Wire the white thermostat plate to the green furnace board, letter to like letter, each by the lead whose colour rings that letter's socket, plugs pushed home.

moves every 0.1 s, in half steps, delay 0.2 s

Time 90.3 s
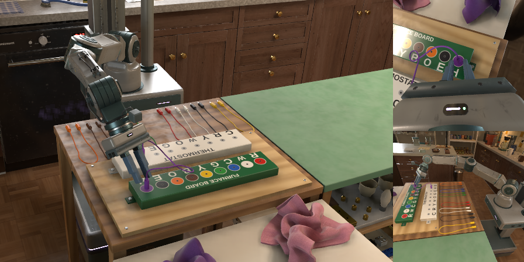C529 R476676505544582463436500424022e421636609

R504444585508502507500
R530462604513504511500
R546480613520506517500
R553492616525508521500
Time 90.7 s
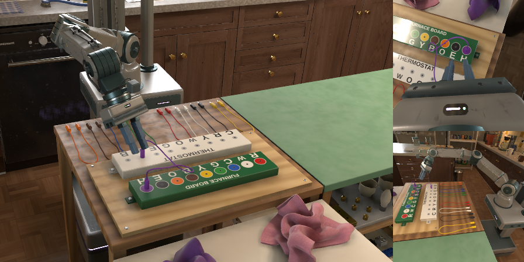C529 R474663520541584465434501424022e410622616

R560494616527510521500
R560496616529510522500
R560502616529510522500
R560510616527510521500
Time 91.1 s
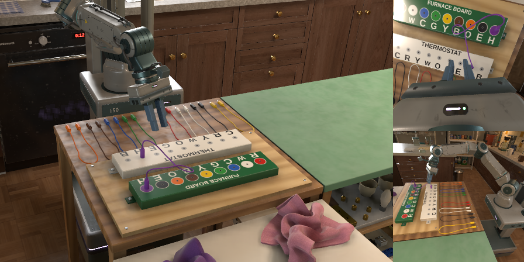C529 R487661548524595481429504430022e416605626

R560516616527510521500
R558520615529508522500
R558524613529508522500
R558524613527510521500
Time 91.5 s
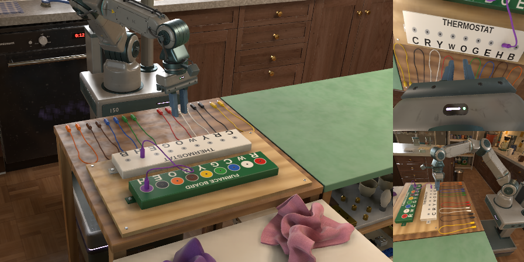C529 R500664573507600500423505437022e427599628

R558524615527510521500e563498499
R556524614527510521500
R558524613527510521500
R555524610527508521500
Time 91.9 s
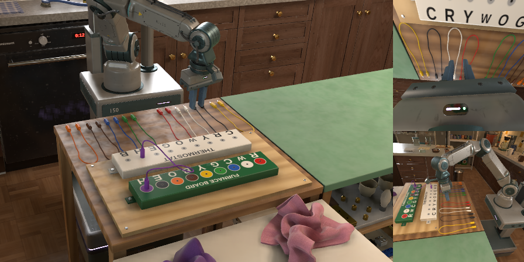C529 R510669595494598517418504443022e437598628

R551524604526508519500
R546520594522508516500
R540518580519506514500
R534514565513504511500e533532483
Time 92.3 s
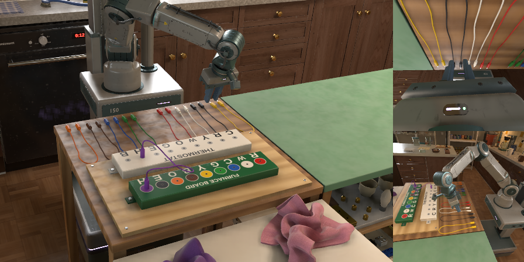C529 R522674618481591536414502449022e450602626

R527512553509504505500e516536478
R516508535504502501500e504528480
R507502517e501514490
hold
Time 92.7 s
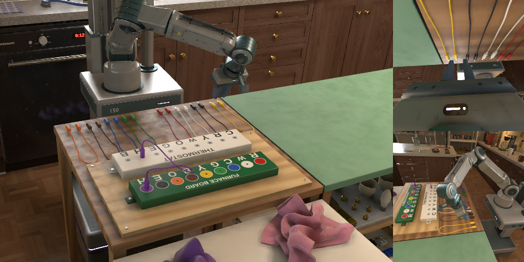C529 R528677632476587544412500452022e458608623

hold
hold
hold
R495508509513500506500e503536478
R490516520525498514500e507576458
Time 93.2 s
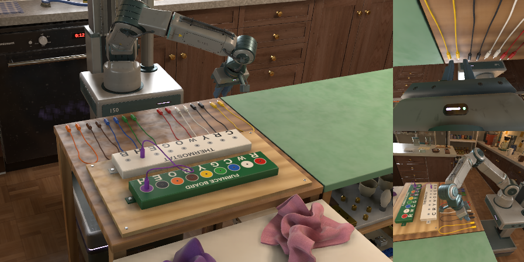C529 R529677633476587544412500452022e458610621

R489522522530498518500e509598452
R488520525530498518500e508608454
R488522524529498515500e508634454
R488528517527498515500e504656461
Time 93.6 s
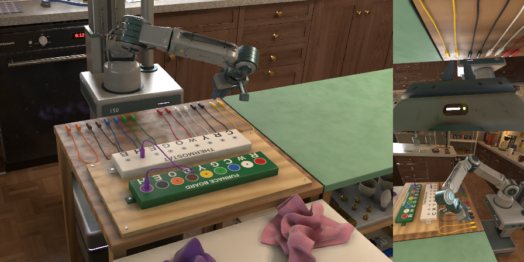C529 R527680636469577556413500451022e459623614

R489532513523500514500e507616479
R490534512516500509500e500550494
R493530510e501514498
R496524505502500501500e498502499
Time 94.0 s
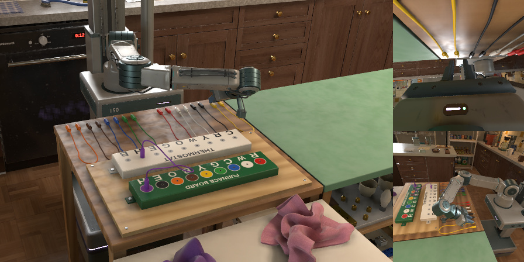C529 R525686641460560570413500451022e460652607

R499514502e500498500
hold
hold
hold
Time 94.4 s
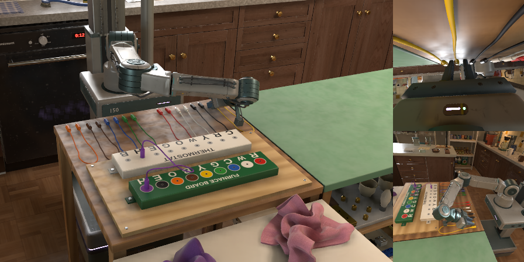C529 R524690642460558571413500450022e460652607

R500504500500500500478
hold
hold
hold
R500494500
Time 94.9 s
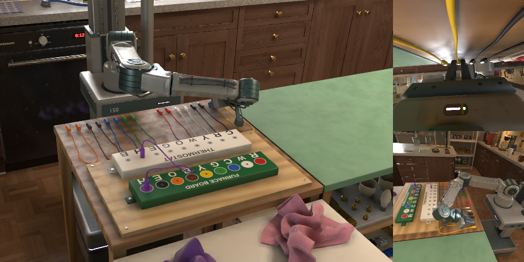C529 R524690642460557571413501450011e460652607

R500474500e500496500
R502450494493498496500e497472503
R502436486480498490500e490420512
R500436473469500484500e479382521
R495448456462500480500e468376528
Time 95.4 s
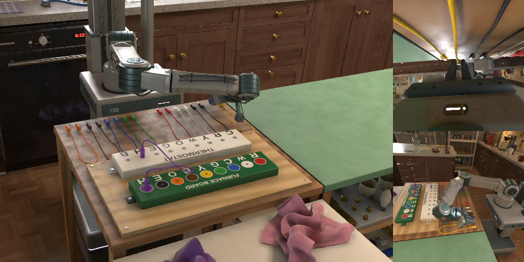C529 R524685641460559570413501450011e460650607

R495464442461500477500e464386533
R494478433463500478500e464404535
R493486429463500478500e462430528
R493492429461500479500
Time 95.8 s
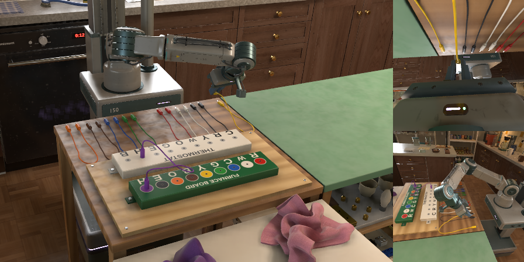C529 R524674633470580552414500450011e454625612

R493492429461502479500
R493492429461502477500
R493492429461500477500
R493490431461500479500
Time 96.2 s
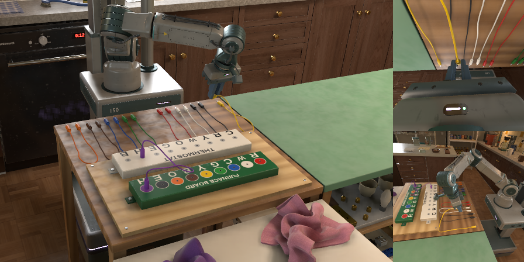C529 R522672617484595527413500450011e445613617

R493490429461500479500
R493492429461500477500e451484514
R493492429463500478500
R493492429463500478500
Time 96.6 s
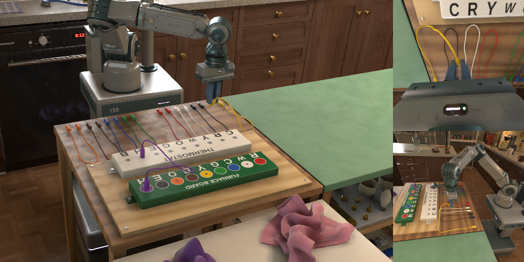C529 R521670602501600498413499450011e435606621

R493490429461500477500
R493490429461502479500
R494494427464502480500
R495498425469500484500e473508500
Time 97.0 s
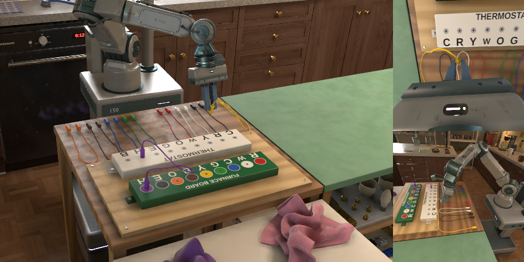C529 R520668586517594471414500450011e425603625

R493506429479500487500e480528483
R497522438e492540472
R501532452e505536472
R505534472e509526480
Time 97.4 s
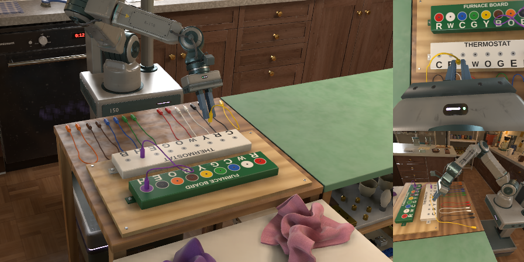C529 R519668569529582451413500450011e419607623

R504524489
R501512496
hold
hold
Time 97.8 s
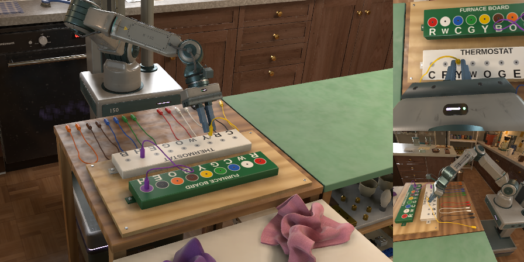C529 R519674563529582450413500450011e420611620

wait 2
R499502502
R499504502
R499508502
R499510502
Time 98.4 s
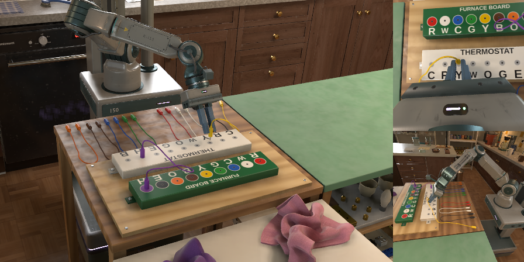C529 R519675563529582450413500450011e420611620

R499512502
R500512500
R500512500
R500512500
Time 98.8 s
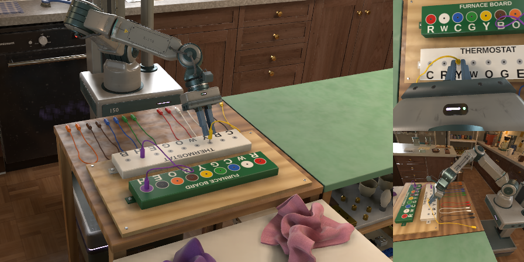C529 R519677564529582450413500450011e420611620

R498514499
R498516499
R498516499
R498518499
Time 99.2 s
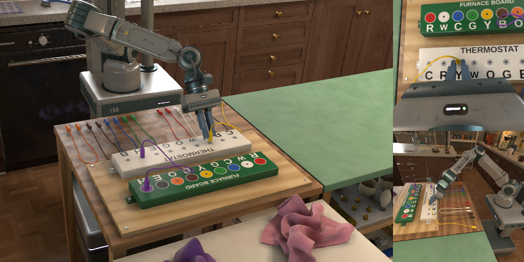C529 R519679564529582450413501450011e420612619

R498522499501500503500
R498526499
R498526499
R501502498500500500500
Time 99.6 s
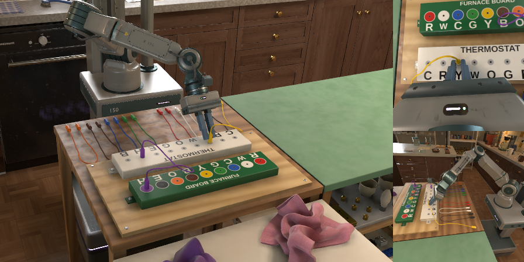C529 R519680564530581449413500450011e420613619

R500502500502500501500
hold
hold
hold
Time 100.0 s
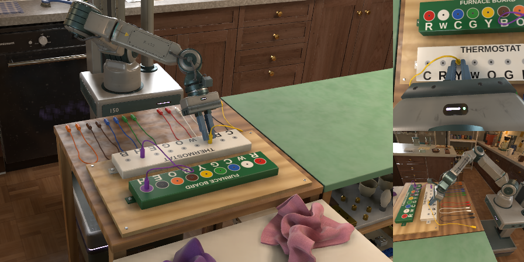C529 R519680564530581449413500450011e421613619

hold
R498498499504502501500
R498494499
hold
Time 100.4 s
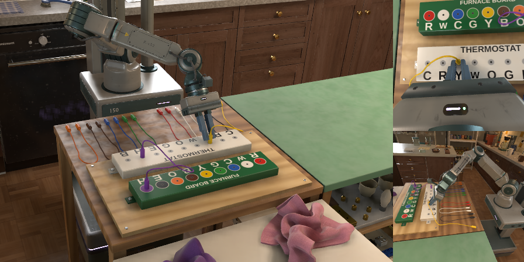C529 R519680564529582450413501450011e421613619

hold
R499498502500500500500
hold
hold
hold
R500500500
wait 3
R500500500500500500511
hold
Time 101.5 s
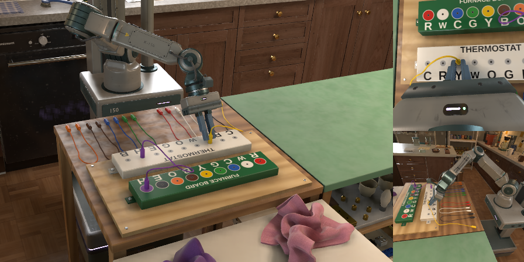C529 R519680564529582451413501450011e421613619

hold
hold
R497494503
R492476512498500499500
R486456525499500502500
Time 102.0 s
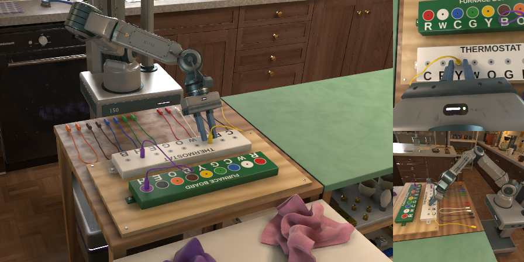C529 R519680564529582451413501450022e421613619

R483444541505500504500
R485442554515502505500
R493454567528506511500
R508474580539508515500
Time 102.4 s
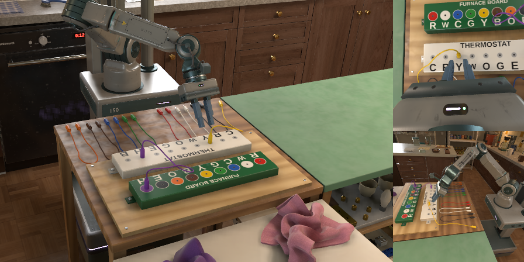C529 R516671570527584453413500451022e418607623

R522496589545510518500
R526512588545510518500e559514479
R531520588545508518500
R531522586545508518500
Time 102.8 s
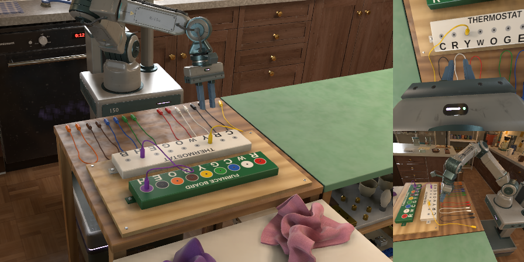C529 R518666587514596476410503457022e424603625

R531520586545510518500
R530520585543510518500
R530522585543510516500
R530522585543510516500
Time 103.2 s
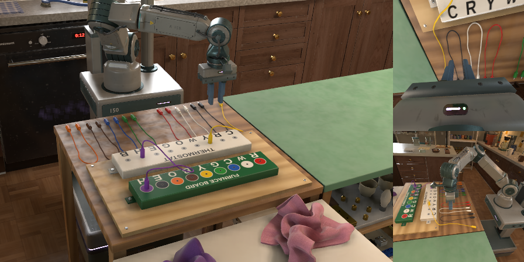C529 R525671606500600508406503465022e437608620

R529520579541508517500
R525516573537508516500
R520514561528506511500
R515510545517504505500
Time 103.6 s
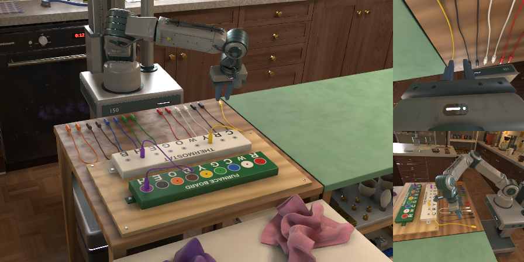C529 R531675624490592538404501472022e449616616

R509506524
hold
hold
hold
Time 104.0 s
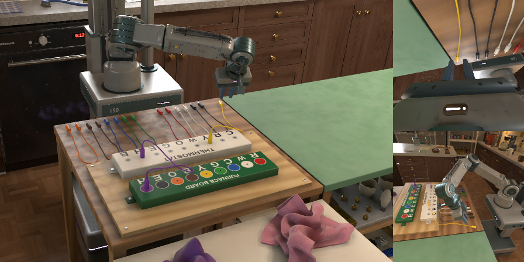C529 R534677632487587548403500475022e454620615

hold
R498506514514502502500e498526487
R495514530528506505500
R493518534534510507500
R495516536536510507500
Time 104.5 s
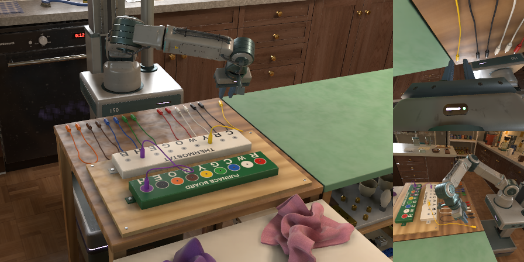C529 R533677633487585552403500475022e454622614

R495518534536508507500e498538487
R495524530534508507500e499528491
R495530528523506505500e499528491
R498536520516504503500e499530491
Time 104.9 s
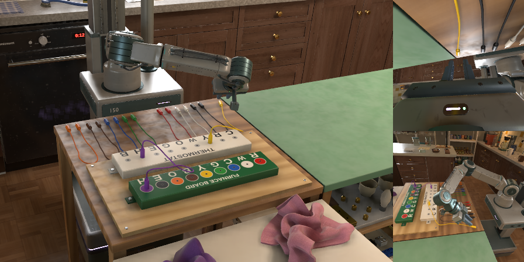C529 R532681640487568572402501482022e453632610

R498534512e497518495
R498526506e502500501
R499514502
hold
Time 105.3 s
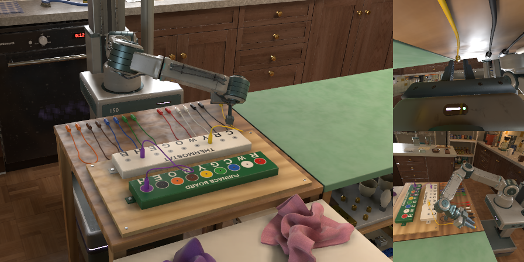C529 R531688645488557581401500486022e453637608

hold
R500502500500502500478
hold
hold
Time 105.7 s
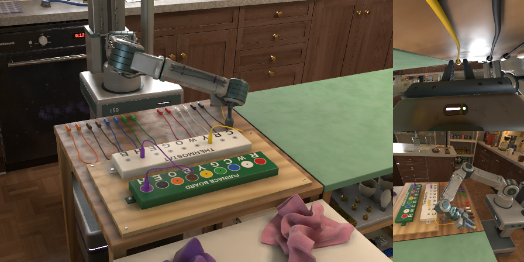C529 R531690645488557581401500486021e454637608

hold
R498498499
R498478499
R499452497496498499500
R498432487485494493500
R496428472475490488500
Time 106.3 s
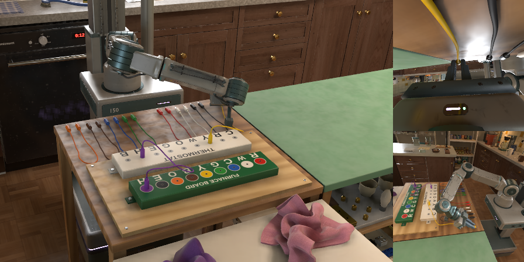C529 R531687645489557581401500486011e453633609

R494438452466488483500
R492452434462486482500
R491466422462486482500
R490476419460486481500
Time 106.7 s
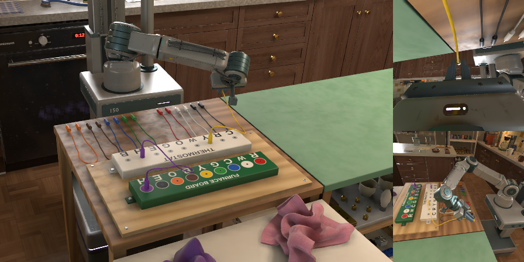C529 R531675639490571569402505480011e451623613

R489480417460488481500
R489480417460488481500
R491482417460486481500
R491480417460486481500
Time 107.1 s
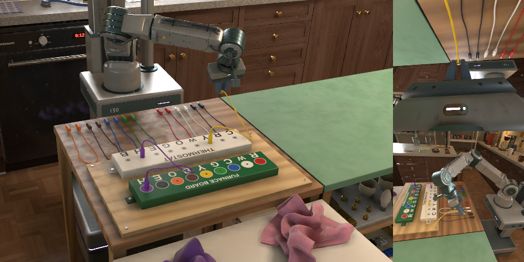C529 R529668622495589545406512467011e446614617

R489480417460486481500e463482511
R489482417460486481500
R491482417460488481500
R491480417460488481500
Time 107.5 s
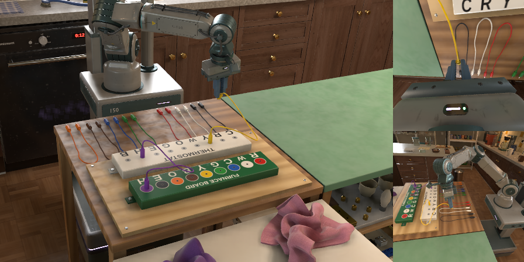C529 R527664603506598517412513454011e440608620

R489480417460486481500
R489480417461486479500
R489480417461488479500
R489482415462488482500e456508501
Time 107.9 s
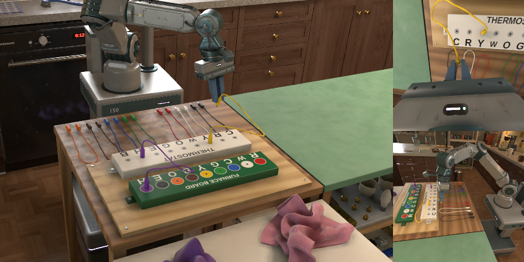C529 R524659583522596485421509440011e428605623

R490488413464488482500e462518494
R491492405469490484500e470526488
R488496391482494490500e495538475
R490502381492498498500e525550462
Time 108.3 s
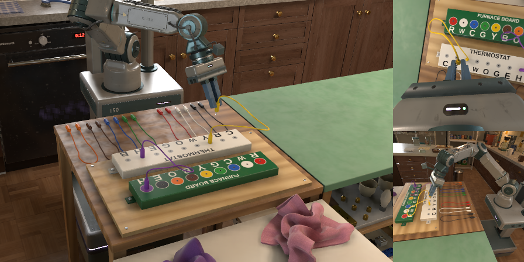C529 R522656564537585463427502431011e420609622

R491508376
R488514379
R485534396
R485554422
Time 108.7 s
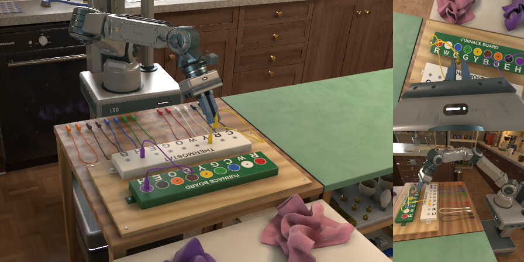C529 R521656542540582459429500430011e425617615

R486562451
R486562477
R488552490
R491538495
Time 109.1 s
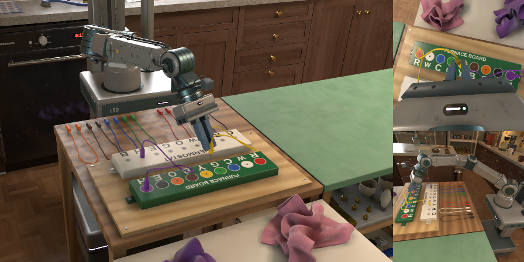C529 R518666524540582459429500430011e432628610

R498520499
R499506502
hold
hold
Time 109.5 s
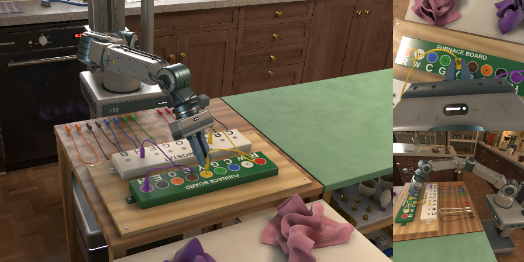C529 R516674522540582459429500430011e430632609

hold
R500500500
R502504501
R502508501
R500510500
